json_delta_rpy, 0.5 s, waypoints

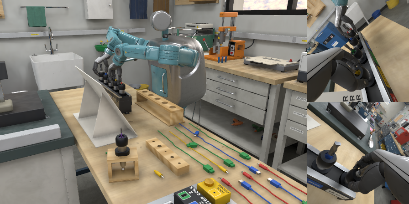R 463 -207 146, 0 0 -100, 99 -15 0, 32, tips 14 23 124, 25 71 125, 6 70 125. L 465 49 146, 0 0 -100, -21 98 0, 32, tips 17 -23 124, 24 -70 126, 6 -70 125. Base. Camera 964 1362 521, -47 -82 -34, -87 50 0

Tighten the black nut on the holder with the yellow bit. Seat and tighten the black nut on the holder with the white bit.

{"right": {"position": {"x": 0.9, "y": 0.8, "z": -2.1}, "rotation": {"roll": 0.0, "pitch": 0.2, "yaw": -58.7}, "grip": 0.17, "thumb": {"thumb_x": 5.1, "thumb_y": 22.4, "thumb_z": -6.1}, "index": {"index_x": -2.8, "index_y": -12.1, "index_z": -3.0}, "middle": {"middle_x": 0.5, "middle_y": -10.0, "middle_z": -2.9}}, "left": {"position": {"x": 1.2, "y": 0.0, "z": -2.2}, "rotation": {"roll": -0.2, "pitch": 0.2, "yaw": -59.2}, "grip": 0.17, "thumb": {"thumb_x": -0.8, "thumb_y": -22.3, "thumb_z": -6.1}, "index": {"index_x": -1.2, "index_y": 13.5, "index_z": -3.5}, "middle": {"middle_x": 0.0, "middle_y": 11.0, "middle_z": -3.3}}, "base": {"forward": 0.1, "left": 0.1, "turn_left": 0.0}}
